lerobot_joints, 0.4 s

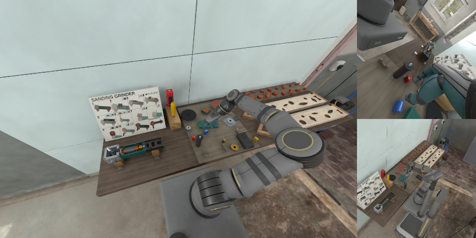R joints 96 52 79 104 -16 76 -102, 363 -139 122, 1 0 -100, 1 100 0, 20, tips 13 16 105, 13 62 105, 5 36 63. Torso joints 588. Base. Camera 14 137 677, 63 -17 -76, -27 -96 0
{"j1.pos": 95.8, "j2.pos": 52.1, "j3.pos": 78.6, "j4.pos": 104.4, "j5.pos": -15.7, "j6.pos": 75.9, "j7.pos": -101.8, "grip.pos": 25, "thumb_x.pos": 12.9, "thumb_y.pos": 16.4, "thumb_z.pos": 104.8, "index_x.pos": 12.9, "index_y.pos": 62.2, "index_z.pos": 105.2, "middle_x.pos": 5.4, "middle_y.pos": 36.5, "middle_z.pos": 62.8, "t1.pos": 587.9, "forward.pos": 0.0, "left.pos": 0.0, "turn_left.pos": 0.0}

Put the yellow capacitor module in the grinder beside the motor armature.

{"j1.pos": 102.5, "j2.pos": 56.7, "j3.pos": 71.3, "j4.pos": 90.8, "j5.pos": -17.8, "j6.pos": 78.7, "j7.pos": -102.2, "grip.pos": 25, "thumb_x.pos": 12.7, "thumb_y.pos": 16.4, "thumb_z.pos": 104.8, "index_x.pos": 12.8, "index_y.pos": 62.3, "index_z.pos": 105.2, "middle_x.pos": 5.1, "middle_y.pos": 36.5, "middle_z.pos": 63.2, "t1.pos": 588.5, "forward.pos": -0.1, "left.pos": 0.0, "turn_left.pos": 0.0}
